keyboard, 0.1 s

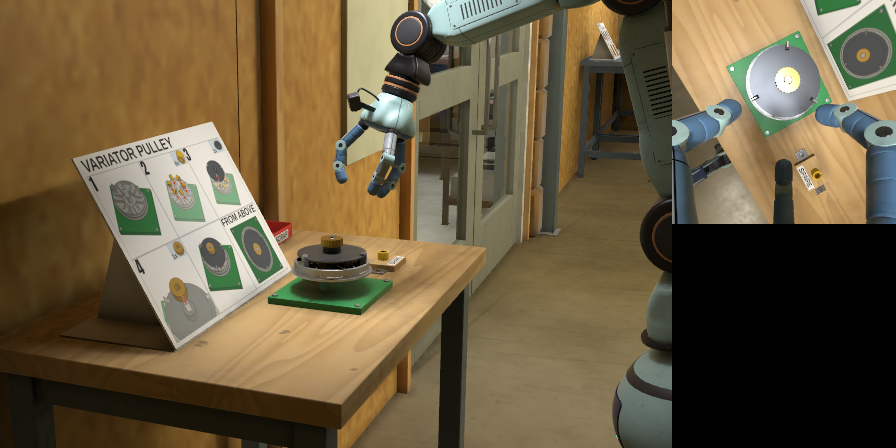R 49 303 1550, -34 93 -16, -23 8 97, 71, tips 0 -50 147, 35 20 147, -35 20 147. Base. Camera 486, 0 23 97, 100 0 0

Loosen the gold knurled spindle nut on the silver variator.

> a11 f5 s5 i2 e1 l4 x15 thumb 0 6 0 index 2 0 0 middle -2 1 0
